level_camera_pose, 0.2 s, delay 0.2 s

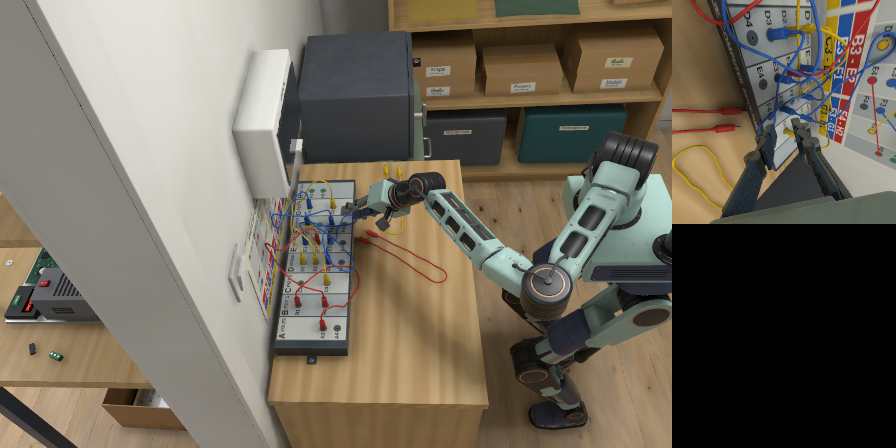R -66 1136 1019, -65 67 37, -74 -67 -8, 28. Base. Camera 2005, -7 75 65, 100 10 0
R484784505435567537426433492028 B500500500

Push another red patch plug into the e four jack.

R488789501433562540427455449028
